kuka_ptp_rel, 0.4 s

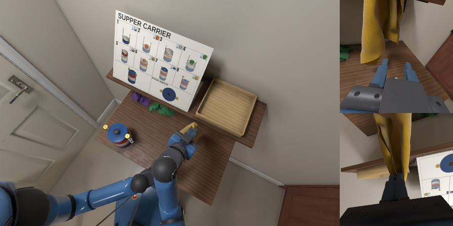R joints -38 15 137 -39 -99 20, 517 -52 401, 86 -12 -50, 14 99 0, 5. L joints -45 -20 122 -30 -35 31, 431 -43 194, 84 -43 -32, -46 -89 0, 40. Torso joints 727. Base. Camera 293 -51 1037, 36 17 -92, 47 -88 2

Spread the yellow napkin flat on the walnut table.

R: GRIP(2.9)
L: PTP_REL {A1 0.99, A2 3.09, A3 -0.98, A4 4.22, A5 -2.86, A6 -4.14}
L: GRIP(37.3)
